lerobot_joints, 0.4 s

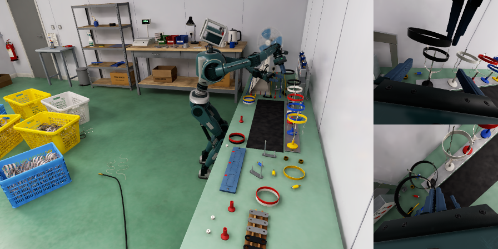R joints 106 10 -93 62 74 -101 92, 613 -116 279, 33 -38 -86, -71 -70 3, 4. L joints 75 21 -91 97 -11 -44 91, 595 -79 210, 83 -54 -10, -54 -84 2, 110. Torso joints 361. Base. Camera 24 -2114 887, -10 88 -47, 99 8 -6
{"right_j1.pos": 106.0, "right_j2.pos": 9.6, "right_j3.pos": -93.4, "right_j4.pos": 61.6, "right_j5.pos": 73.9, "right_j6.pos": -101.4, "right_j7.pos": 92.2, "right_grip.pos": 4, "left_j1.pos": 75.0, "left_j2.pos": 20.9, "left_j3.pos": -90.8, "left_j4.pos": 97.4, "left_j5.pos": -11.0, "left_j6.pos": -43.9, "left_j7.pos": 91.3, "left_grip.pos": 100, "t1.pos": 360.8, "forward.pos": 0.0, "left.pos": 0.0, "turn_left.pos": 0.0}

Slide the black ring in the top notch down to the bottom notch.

{"right_j1.pos": 104.6, "right_j2.pos": 11.7, "right_j3.pos": -94.5, "right_j4.pos": 53.6, "right_j5.pos": 71.9, "right_j6.pos": -97.4, "right_j7.pos": 84.3, "right_grip.pos": 0, "left_j1.pos": 75.4, "left_j2.pos": 8.5, "left_j3.pos": -90.0, "left_j4.pos": 74.2, "left_j5.pos": -12.6, "left_j6.pos": -33.2, "left_j7.pos": 93.1, "left_grip.pos": 100, "t1.pos": 360.9, "forward.pos": 0.0, "left.pos": 0.0, "turn_left.pos": 0.0}
